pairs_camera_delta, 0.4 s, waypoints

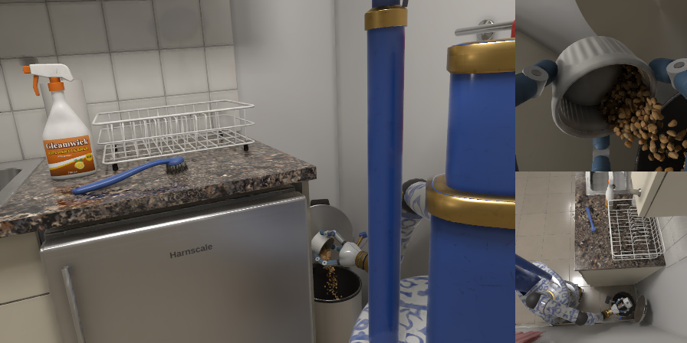R 242 269 1405, -68 -17 71, 11 94 32, 84, tips 0 -49 147, 45 27 147, -42 24 146. Camera 1133, -8 -96 -26

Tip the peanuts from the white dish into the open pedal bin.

position x=+8 y=+4 z=-7 rotation rx=+10.7 ry=-1.5 rz=+11.1 grip=-15 thumb thumb_x=-1 thumb_y=+14 thumb_z=-2 index index_x=-19 index_y=-12 index_z=-3 middle middle_x=+21 middle_y=-13 middle_z=-5
